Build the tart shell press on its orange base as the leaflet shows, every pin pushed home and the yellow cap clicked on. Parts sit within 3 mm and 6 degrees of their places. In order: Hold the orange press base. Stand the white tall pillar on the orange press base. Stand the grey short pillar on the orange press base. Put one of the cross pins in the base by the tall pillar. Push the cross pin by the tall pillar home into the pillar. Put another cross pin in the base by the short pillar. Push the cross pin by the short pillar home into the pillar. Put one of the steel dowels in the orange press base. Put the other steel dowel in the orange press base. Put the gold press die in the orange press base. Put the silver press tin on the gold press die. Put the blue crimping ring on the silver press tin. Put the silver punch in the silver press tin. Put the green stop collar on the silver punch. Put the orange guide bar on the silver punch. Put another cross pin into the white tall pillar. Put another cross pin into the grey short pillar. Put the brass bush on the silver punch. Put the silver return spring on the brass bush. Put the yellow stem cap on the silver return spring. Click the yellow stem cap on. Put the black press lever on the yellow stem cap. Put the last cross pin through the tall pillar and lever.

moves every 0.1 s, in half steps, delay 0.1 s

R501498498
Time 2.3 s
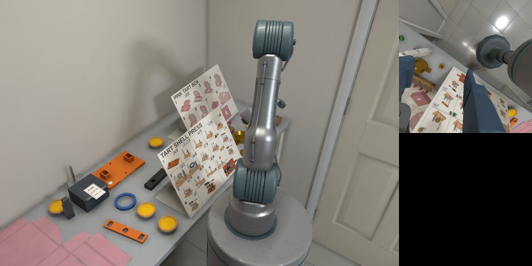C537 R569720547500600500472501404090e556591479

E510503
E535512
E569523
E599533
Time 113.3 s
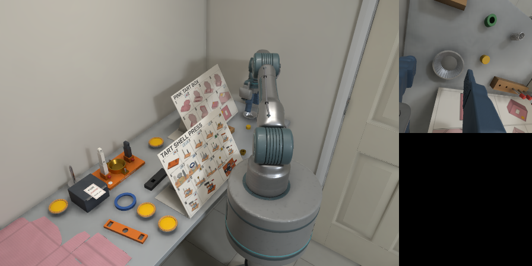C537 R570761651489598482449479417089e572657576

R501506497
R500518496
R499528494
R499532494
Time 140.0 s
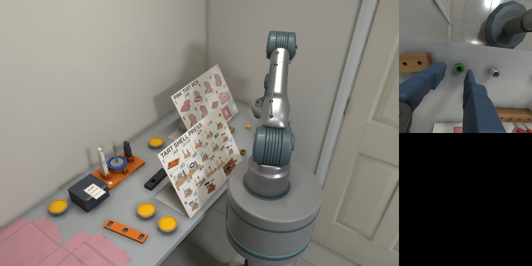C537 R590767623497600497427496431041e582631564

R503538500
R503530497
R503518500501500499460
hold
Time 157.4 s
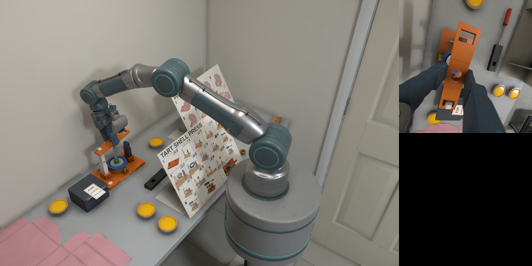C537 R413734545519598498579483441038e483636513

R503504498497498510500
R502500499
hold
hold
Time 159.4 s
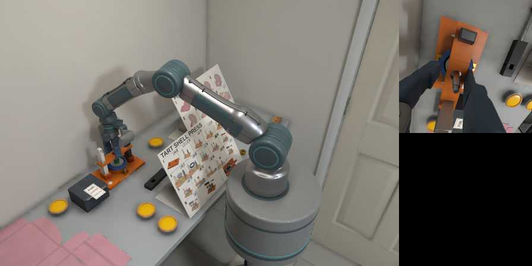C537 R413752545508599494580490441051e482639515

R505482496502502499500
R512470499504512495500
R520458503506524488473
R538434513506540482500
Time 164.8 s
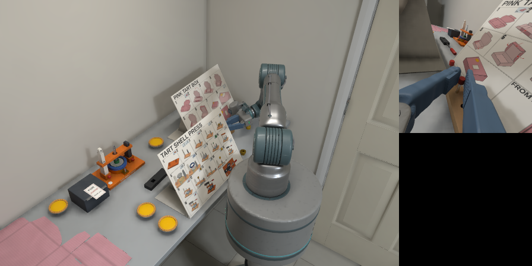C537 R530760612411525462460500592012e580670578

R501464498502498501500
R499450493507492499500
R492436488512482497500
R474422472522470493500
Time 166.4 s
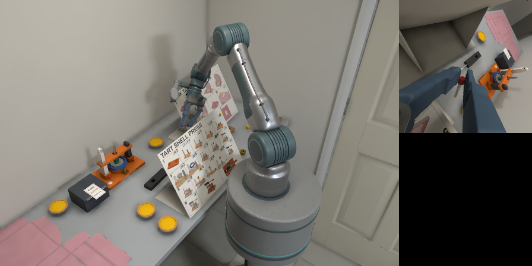C537 R484731569474576440407463494012e532617547

R416516421539460515500
R414520423537466515500
R411522427536470515500
R408524429534474514500
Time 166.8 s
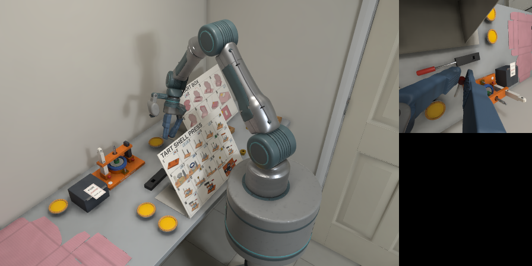C537 R465735552482589458419462456012e520610531

R407526430533476516500
R407530431532480514500
R404530435530484515500
R404530438530486513500
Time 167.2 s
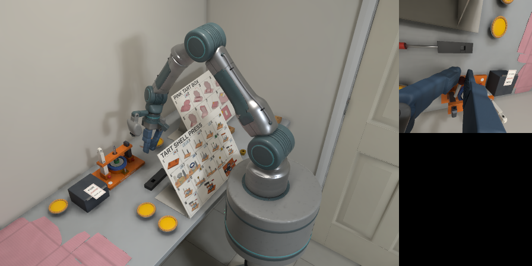C537 R444742537479595477433469433012e509609517

R403530440529490514500
R407530443526492512500
R416528450522494510500
R440520464
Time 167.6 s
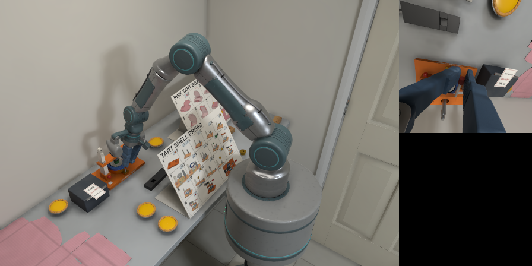C537 R423748524472596496442480421012e498613505

R464510480504500505500
R485504494
hold
hold
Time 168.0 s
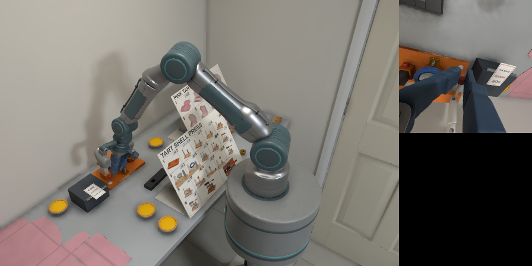C537 R414752519469595501444482419012e492618501

hold
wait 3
R501498502
hold
hold
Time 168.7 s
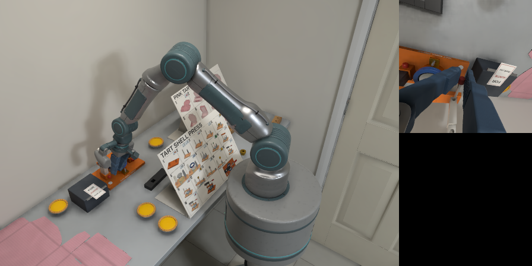C537 R414752519469595500444482419012e492618501

hold
R500496503
R495498506
R491498507
R491498507
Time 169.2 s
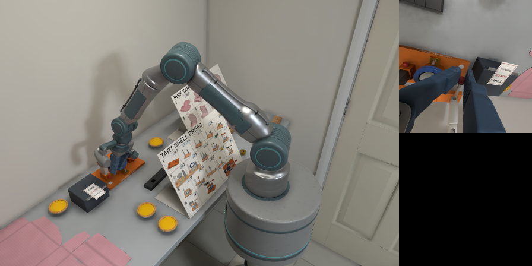C537 R413752520469595500444482419012e492618501

R492496509
R493496508500500500500
hold
hold
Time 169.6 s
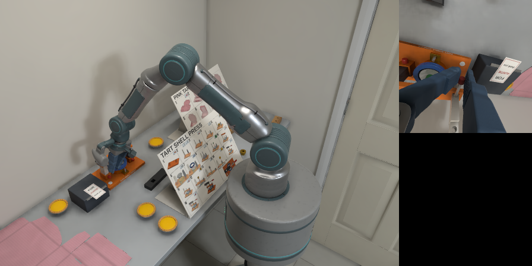C537 R411752522469595500444482419012e491620502

R502498499
hold
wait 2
R495498504
R489498509
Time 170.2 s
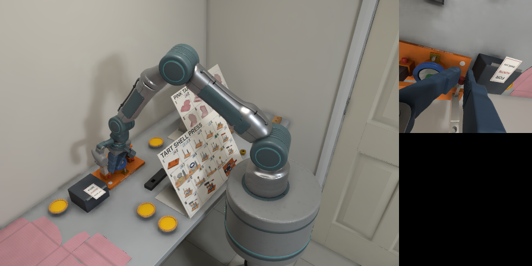C537 R410752522469595500444482419012e491620502

R484498512
R484496515
R485496514
R487498510500500500512
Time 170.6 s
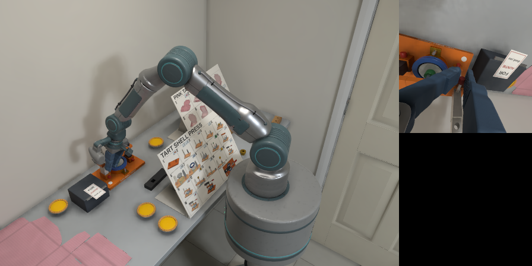C537 R407752525470595500444482419012e489622504

hold
hold
R502496499
hold
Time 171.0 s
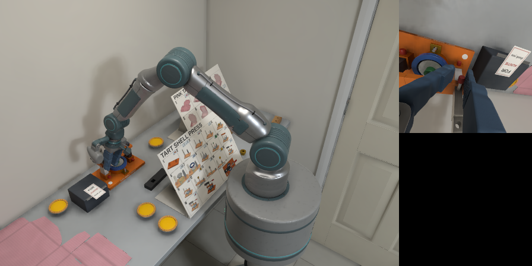C537 R405752526470595500444482419024e488623504

R500496497
R499496493
R509496488
R519496485
R525496483
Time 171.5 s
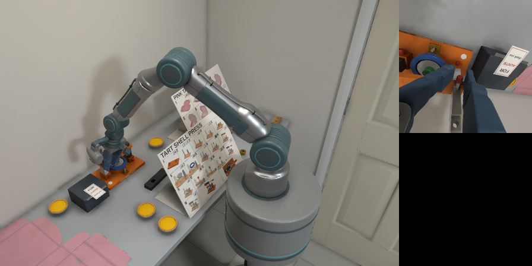C537 R405752524470595500444482419024e489623504

R523498484
R519496495
R515492509
R514490515
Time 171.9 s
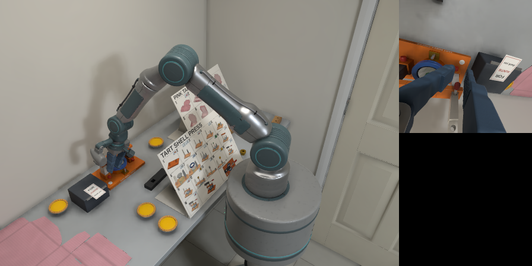C537 R410752522469595500444482419024e491620503

R511492514
R501494512
R493496511
R487498510
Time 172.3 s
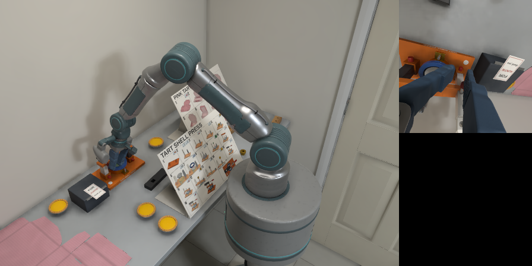C537 R411751525470595500444482419024e492619504

R489498509
hold
hold
R503496500
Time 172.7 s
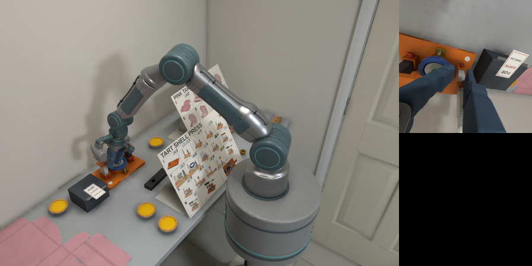C537 R409751527470595500444482419024e491621505

hold
hold
R512494499
R525486503497504500500
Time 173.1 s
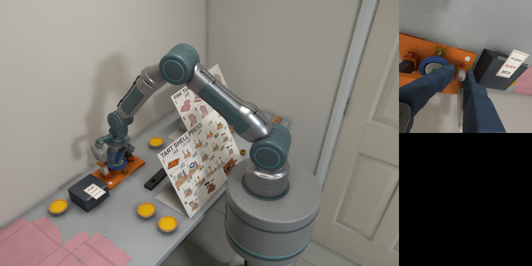C537 R409750527470595500444482419024e491621505

R546472520486514498500
R562460540475522497500
R576452558467528499500
R586450564466528499500
